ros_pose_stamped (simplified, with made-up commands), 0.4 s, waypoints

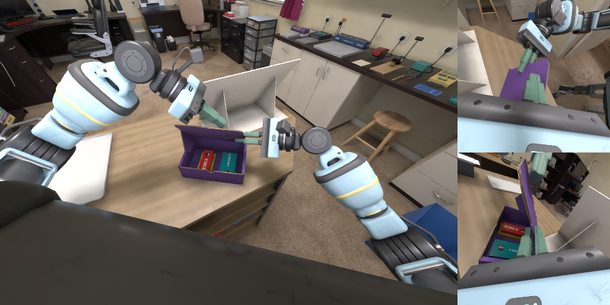R 499 52 159, 10 96 -25, 78 8 62, 7. L 465 103 241, 9 -73 -67, -99 -12 -1, 0. Base. Head 12 51. Camera 159 16 503, 62 13 -78, 21 -98 0
right_pose: {position: {x: 0.4988, y: 0.0523, z: 0.1589}, orientation: {x: -0.372, y: -0.699, z: -0.565, w: 0.232}}
right_gripper: {position: 0.0067}
left_pose: {position: {x: 0.4648, y: 0.1030, z: 0.2405}, orientation: {x: 0.683, y: -0.608, z: 0.304, w: 0.266}}
left_gripper: {position: 0.0000}
base: {forward: 0.0000, left: 0.0000, turn_left: 0.000}
head: {pan: 0.209, tilt: 0.888}

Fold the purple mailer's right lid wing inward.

right_pose: {position: {x: 0.4989, y: 0.0509, z: 0.1560}, orientation: {x: -0.369, y: -0.702, z: -0.566, w: 0.226}}
right_gripper: {position: 0.0071}
left_pose: {position: {x: 0.4612, y: 0.0933, z: 0.2393}, orientation: {x: 0.684, y: -0.609, z: 0.301, w: 0.265}}
base: {forward: 0.0000, left: 0.0001, turn_left: 0.000}
